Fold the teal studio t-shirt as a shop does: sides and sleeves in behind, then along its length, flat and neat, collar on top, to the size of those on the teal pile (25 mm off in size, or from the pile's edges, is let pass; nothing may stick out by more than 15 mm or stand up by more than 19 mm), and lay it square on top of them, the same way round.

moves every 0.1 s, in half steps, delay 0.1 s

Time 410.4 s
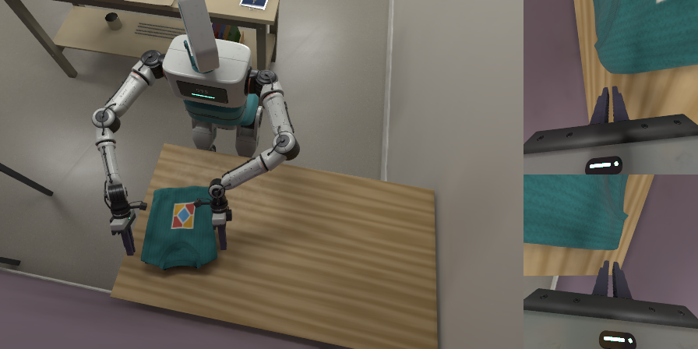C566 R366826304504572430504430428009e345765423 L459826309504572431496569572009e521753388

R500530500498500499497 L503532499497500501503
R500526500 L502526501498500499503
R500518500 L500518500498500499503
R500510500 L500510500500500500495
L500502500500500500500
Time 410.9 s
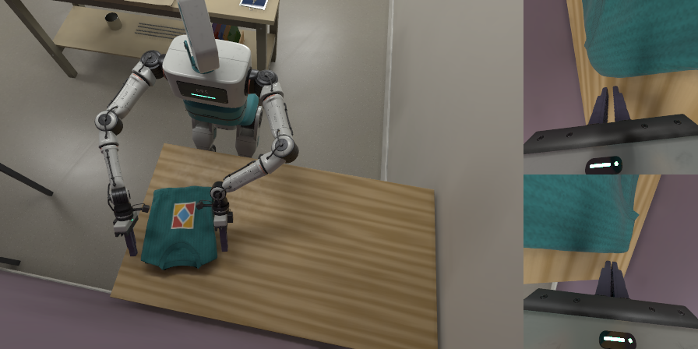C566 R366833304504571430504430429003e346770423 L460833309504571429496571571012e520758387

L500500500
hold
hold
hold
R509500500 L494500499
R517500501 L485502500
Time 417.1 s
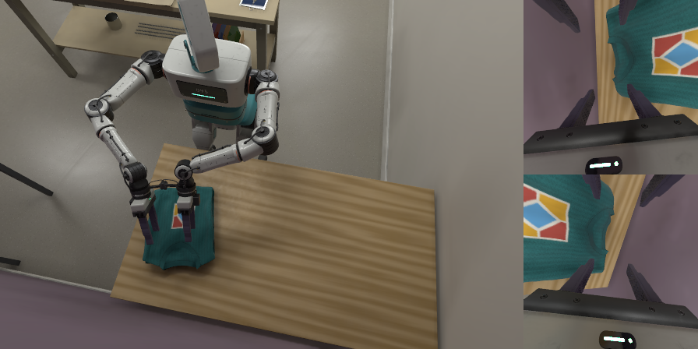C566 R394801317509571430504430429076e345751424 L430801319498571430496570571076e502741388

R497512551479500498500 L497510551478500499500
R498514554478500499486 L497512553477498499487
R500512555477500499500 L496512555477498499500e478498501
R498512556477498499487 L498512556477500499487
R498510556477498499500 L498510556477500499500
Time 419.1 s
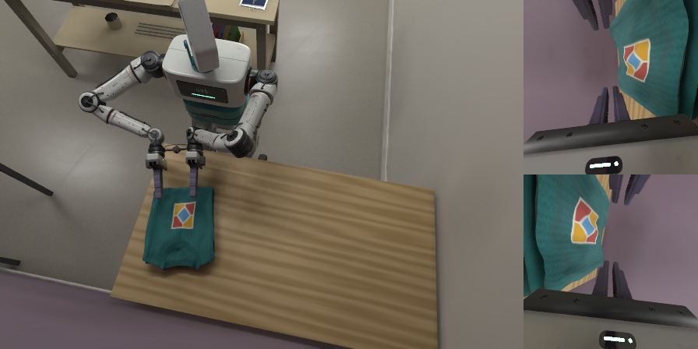C566 R393809357511521403501402479009e319778454 L427809359500521402499598521011e478751390

hold
R500500500
hold
hold
hold
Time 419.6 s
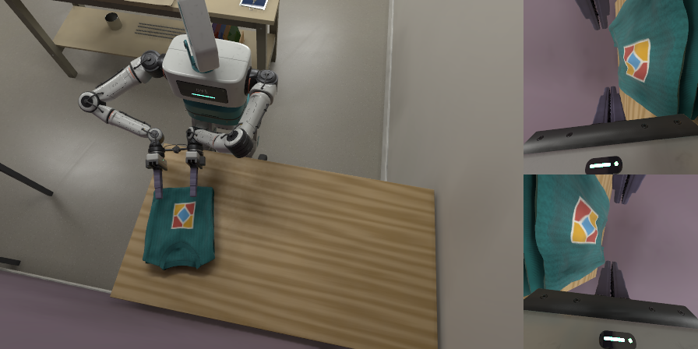C566 R392809357511521403501402479003e319778454 L427809359500521402499598521002e478751390

hold
R497498486504500502500 L505498489506500501500
R493496471508502501500 L507498479513498499500
R493496462511502500500 L509496474518498499500
R490498457513500501500 L511496470520500500500
R488496451514500502500 L514498467522500501500
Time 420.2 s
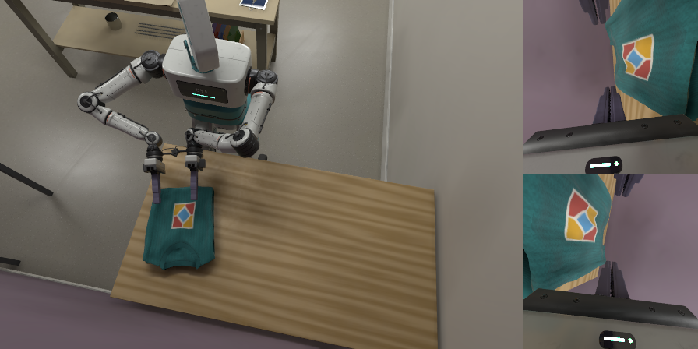C566 R391808350510527404501404473003e320775451 L429808354501531405499595531002e483748389

R489496450514502502500e514464469 L515500465523498501500
R488498447516502503500 L515498461526498500500
R487500444519502502500 L516500459529498499500
R486502442519502502500 L516502457529498499500e550482500
R487502440519502502500 L515502456530500502500e545484502
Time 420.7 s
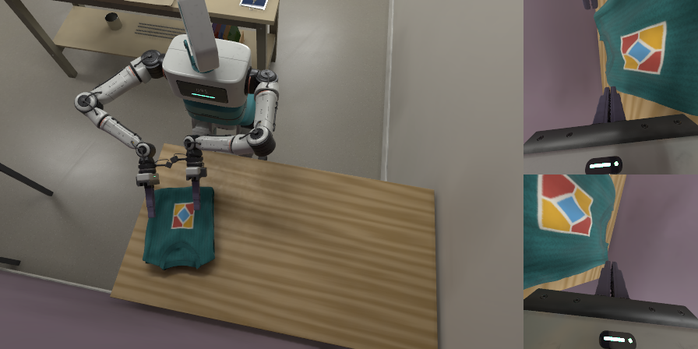C566 R388808335508542409503409458003e324766443 L433808344503553415498585553002e498743387

R487502440519502502500 L515504456530498502500
R489502441519502502500 L516504457530498500500
R488504442521502502500 L516506457530500500500
R487506444519502502500 L516506457530498502500
R491508446519502502500 L516508459528498501500
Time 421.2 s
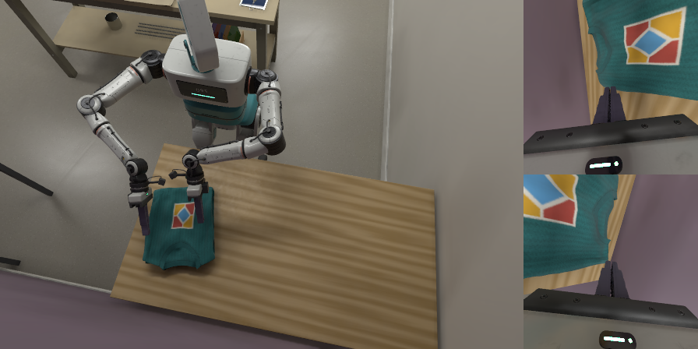C566 R384808318505558419504418442003e333757432 L438809331503575434496566575002e508741388

R489514450519502502500 L514512463528500501500
R490518452517502501500 L513520464526500500500
R492526457515500500500 L512526466523500501500
R493530462513500501500 L511532470521502502500
R493530466513500501500 L507532473519502502500
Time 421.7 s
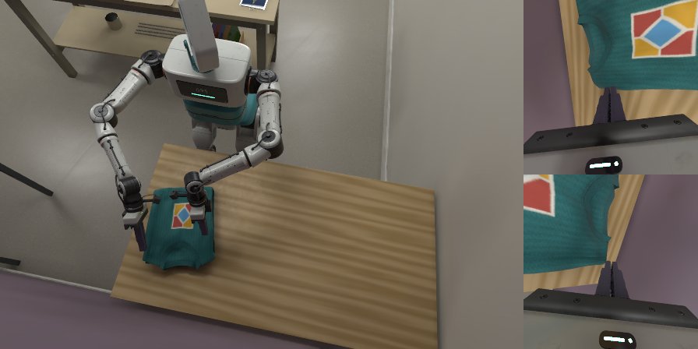C566 R382813305504571429504429430003e348756422 L442814321503590456495544590002e506746386

R494526469511500500500 L508528477517500501500
R493526475508500501500 L508526482515500500500
R495530487506502502500 L504530486509500500500
R500536496504502502500 L500536496504500500500
R498538499 L500538500
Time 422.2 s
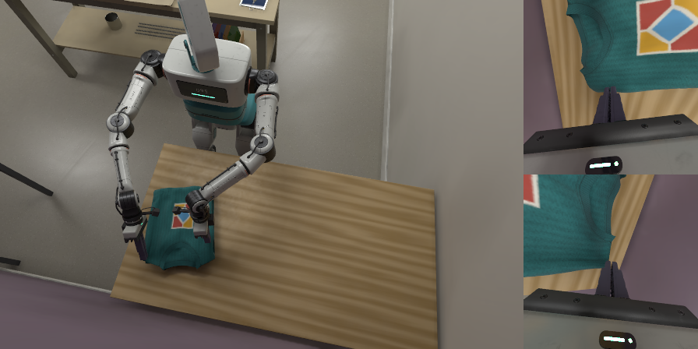C566 R381822299504577436504436423003e362762416 L443823316502595469495531595002e500753386

R498538499 L500538500e498512499
R498536499 L500536500
R500532500 L500530500
R500520500 L500524500
R502514501 L500514500
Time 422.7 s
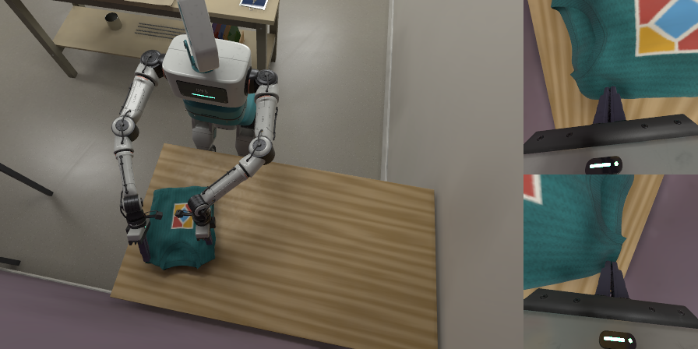C566 R381831299503577436504436423003e365768415 L443832316502595469495531595002e499757385

R509506500 L494506499
R517502501 L489502500
R515490500e503486499 L491492500
R506476502e494476498 L495478502
R499462513504500500500 L489462510504500502500
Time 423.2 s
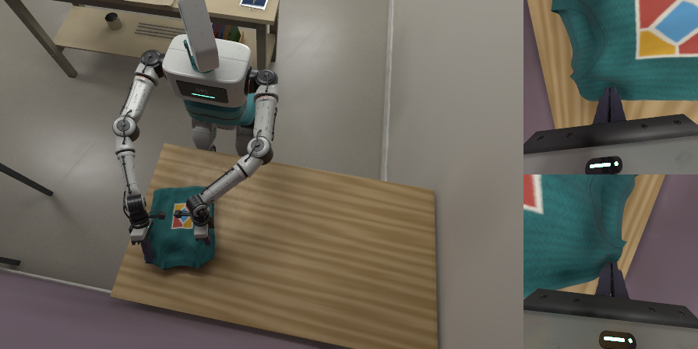C566 R383831299503577436504436423003e366767415 L442832316502595469495531595002e497758386

R491458526509500500500 L480458522508500501500
R486472553520500500500 L461472540517500501500
R483490569526500500500 L448490554522500499500
R490498548517500501500 L464500537515500500500
R497500518 L488500512
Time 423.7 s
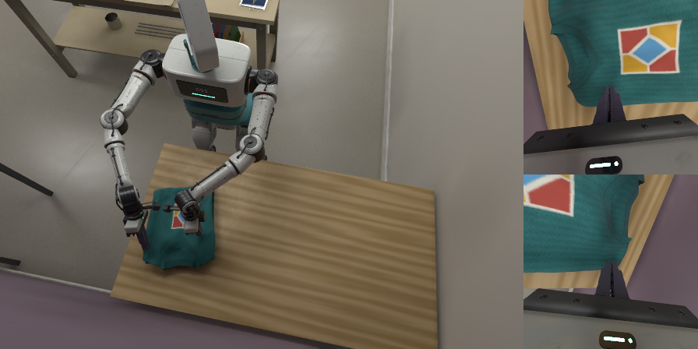C566 R380824311503585447504447415003e357759417 L432825326501598482495518598002e490755387

L502500501
hold
hold
R500518500 L500518500
R500536500 L501534498
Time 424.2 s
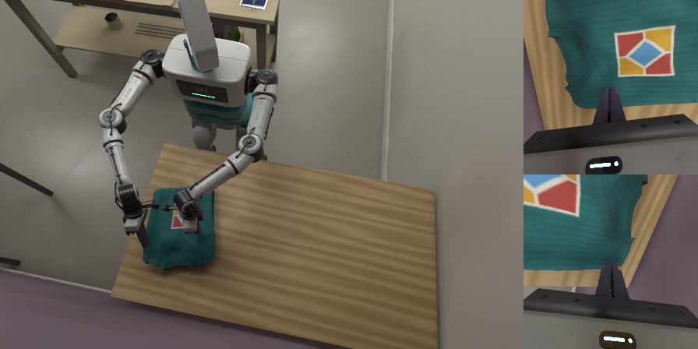C566 R380824312502586448504448415003e356758418 L432825326501598482495518598002e489755387

R501540498 L501538498
R500532500 L500532500
R500522500 L499522502
R502514501 L498514499
R511506500 L496508500
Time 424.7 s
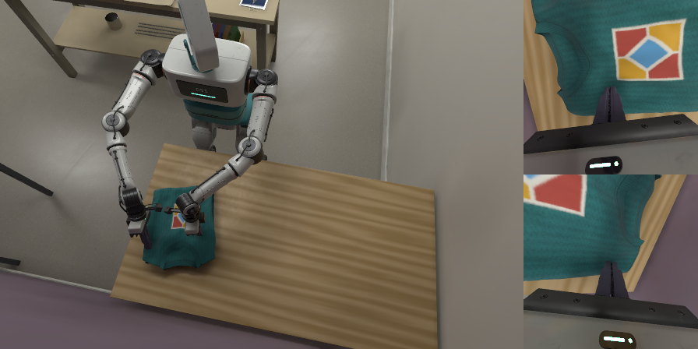C566 R381832312503586448504448415003e357763418 L432833326501598482495518598002e489759387

R517502501 L496502500
R515492500 L496492500
R507476503503498499500 L499478502
R499462513504498500500e493470501 L508464506503500499500e505490498
R493458527511500500500e490476502 L523458508504500500500e523470497
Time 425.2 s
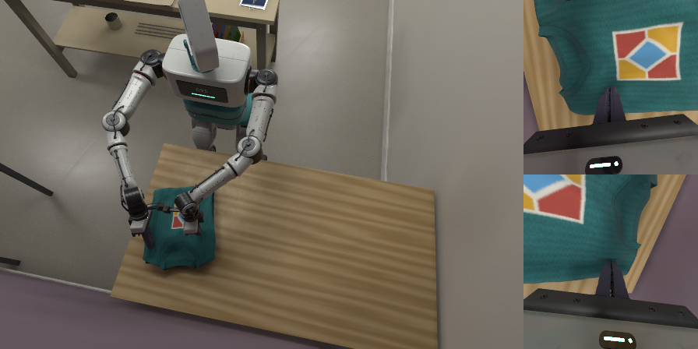C566 R383830312503586449505449414003e358762417 L432831326501598482495518598002e488759387

R488472552522500501500 L545472517508500501500
R485494570528500501500e480474511 L561492524511500500500
R490516548519500502500e488484508 L542516518509500500500
R497534518e501506498 L513530506
R499540502 L500538500502500501500
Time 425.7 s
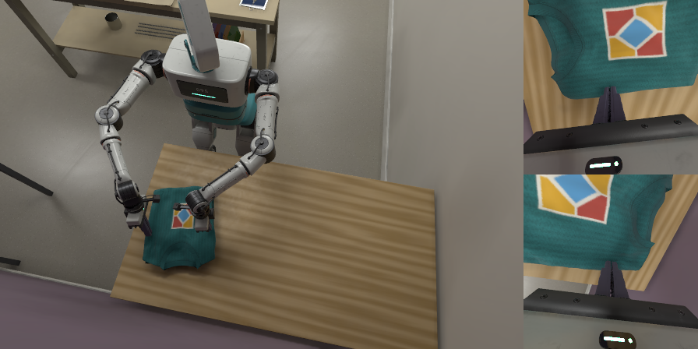C566 R381827325502593464505464407003e353756419 L442827331501599489495511599002e500755385

R499530497 L500534500
R500520500 L500520500
R502514501 L498512499
R508508501 L492508499e489498500
R515502500 L487502499
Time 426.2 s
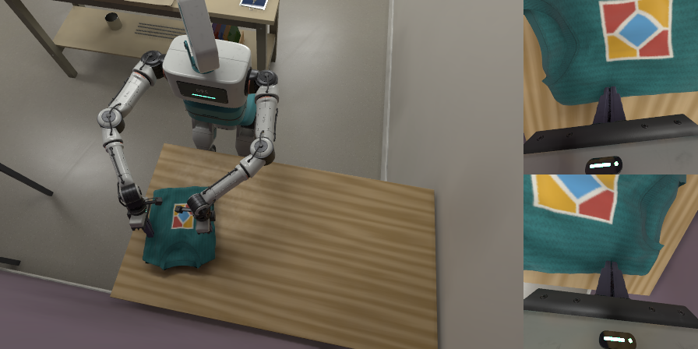C566 R381833325502593464505464407003e354759419 L442834330500599490495510599002e499759385

R513492499 L489490500
R504478502 L493478501
R501462513504500500500 L489462510503500499500
R496458529511500500500 L479458524506500501500
R492472553522500501500 L459472545513500501500
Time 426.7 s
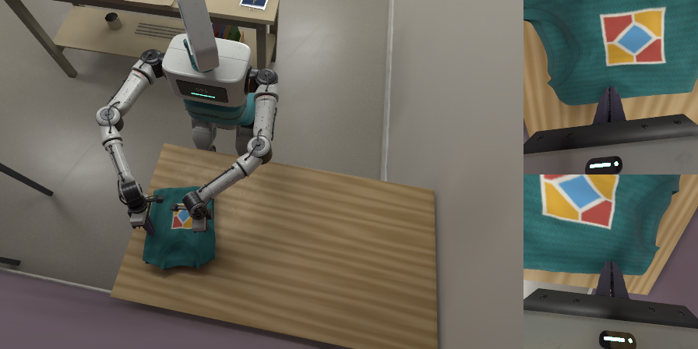C566 R383829326502594466505466406003e354756419 L439829331501600490495510599002e497756386

R489492570528500501500 L445492561517500501500
R493516547520500500500 L462516542
R497532516 L489534515504500500500
R502538501 L502538501
R501534498 L501532498e500510500
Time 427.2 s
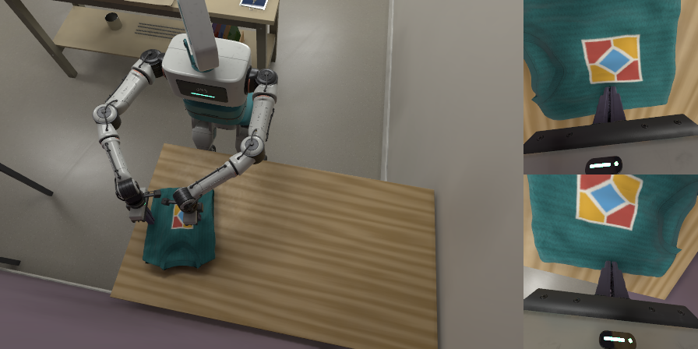C566 R381829338502598481505481402003e352755420 L430830342500600500495500600002e491758386

R498522499 L500522500
R500514500 L500512500
R506508501 L498508499
R508502501 L496504498
R506490501 L497492501
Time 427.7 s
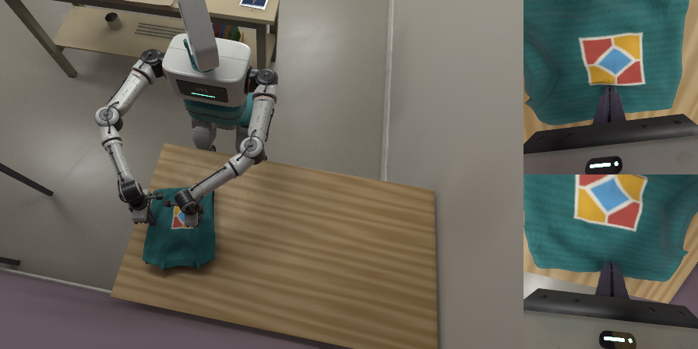C566 R382834338501598481505481402003e352758419 L430834341500600500495500600002e490759386

R504476502502500501500 L499478502
R502464512504500500500 L509466504
R499458528509500500500 L524458510
R497472553519500502500 L547468523
R496490570525500502500e491484507 L563488532e584482497
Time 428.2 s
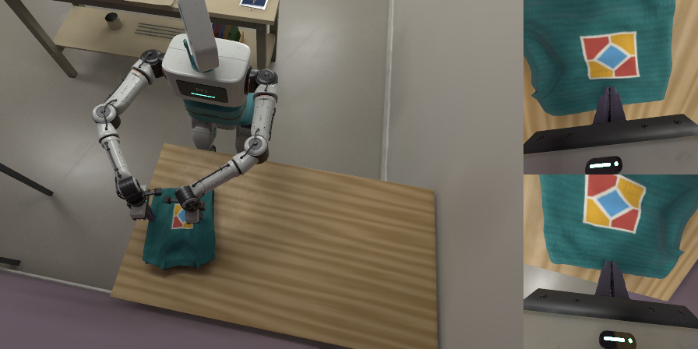C566 R382826342501599486505486401003e351754420 L434826343500600500495500600002e494756386

R499498548517500501500 L545498522
R499500517
hold
hold
hold
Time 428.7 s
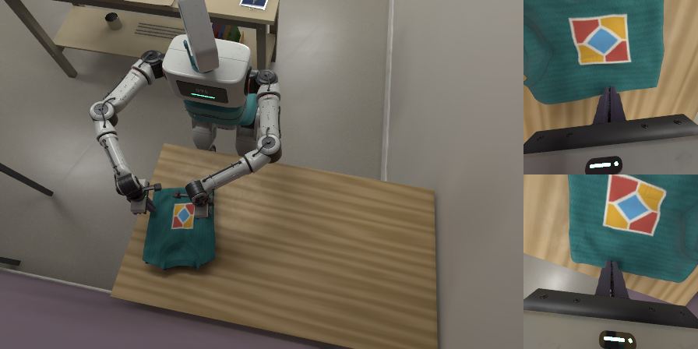C566 R381825351500600496505496400003e350752421 L441825347500600500495500600002e506754386

hold
R500518500 L500518500
R500534500 L500534500
R500538500 L501538498
R500532500 L500532500
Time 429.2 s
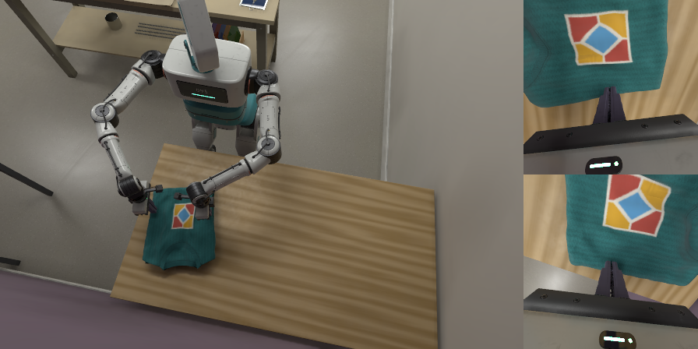C566 R382830351500600496506496400003e350754421 L441830347500600500495500600002e505756385

R501522498 L500522500
R500514500 L500514500
L496508500
L494502499
R500492500 L494490499
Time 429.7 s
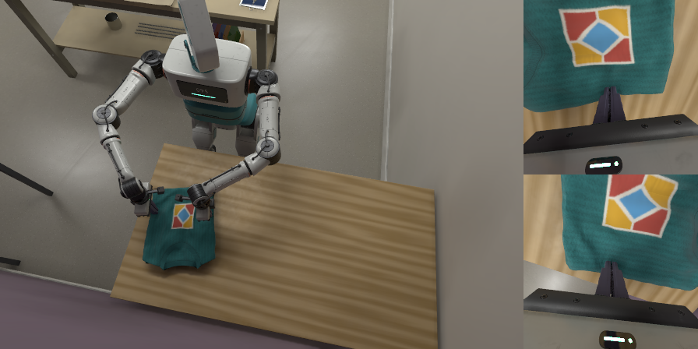C566 R382834351500600496506496400003e350757421 L441834347500600500495500600002e505758385

R499478502 L495476502
R500462511502500501500 L489464510
R500458524 L477458523
R503470547504500500500e470472520 L455470544e477474503
R503490563507500499500 L441490560e469484502
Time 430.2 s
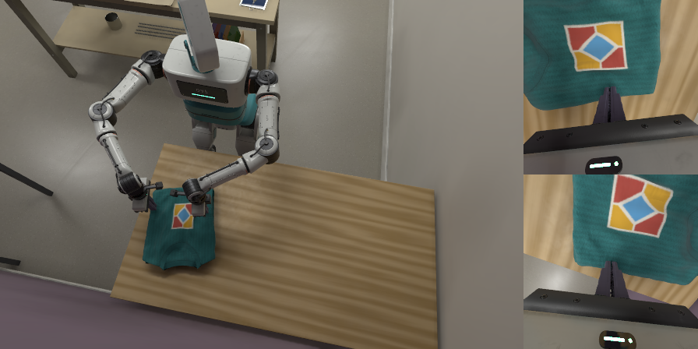C566 R382826355500600497506497400003e348753422 L436826351500600500495500600002e504755385

R501514542 L461514540
R501534513 L487532514
R502538501 L500538500
R500532500 L500534500
R500522500 L500522500
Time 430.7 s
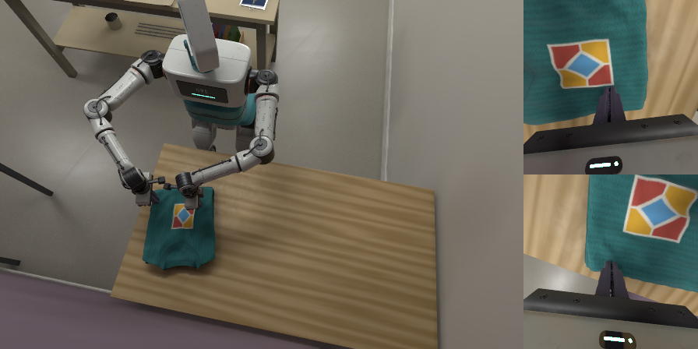C566 R382832362500600500505500400003e343753425 L430832358500600500495500600002e499756385

R500514500 L500514500
R500508500
R500504500 L500504500
R500492500 L500494500
R500478500 L500480500
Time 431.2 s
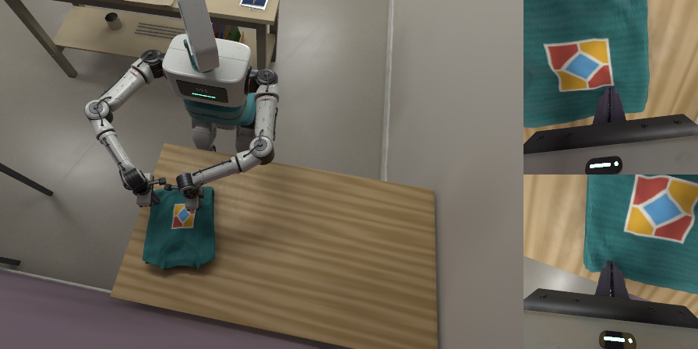C566 R382834362500600500505500400003e343755425 L429833358500600500495500600002e499757385

R500464500 L500464500
R500456500 L500458500
R500472500 L500472500
R500492500
R500500500
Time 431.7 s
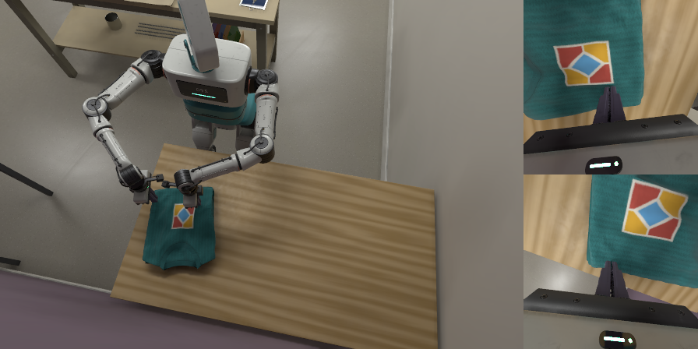C566 R382826362500600500505500400003e342752426 L429826358500600500495500600002e499754386

hold
R500498500 L500498500498500499500
R506492502492500499500 L499492506491500500500
R508486506483500499500e473484521 L499484513484500502500
R508480506479500498500e468480528 L500480515478500501500e521470502
